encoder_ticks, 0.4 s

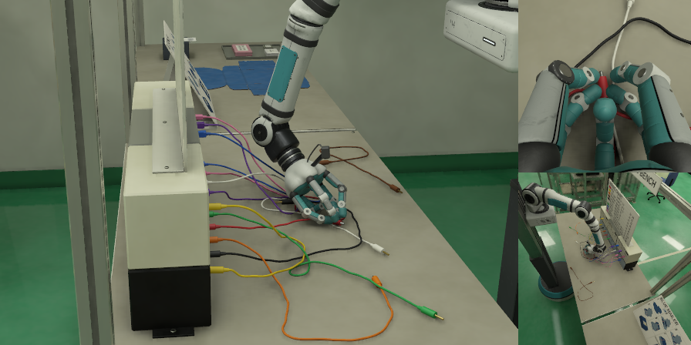R joints 32 91 71 16 66 -30, 378 -120 12, -48 59 -65, 79 -4 -61, 20, tips 0 -24 146, 23 -8 147, 8 4 141, 13 -17 93, -9 -7 142. Torso joints 970. Base. Camera 739 1445 716, -12 -93 -35, -99 12 0
2407,3087,2856,2230,2799,1712,20,0,-24,146,23,-8,147,8,4,141,13,-17,93,-9,-7,142,970,0,0,2048

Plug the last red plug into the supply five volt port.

2409,3048,2898,2230,2795,1710,18,0,-24,146,23,-8,147,-5,-2,132,13,-17,94,3,3,133,970,0,0,2048
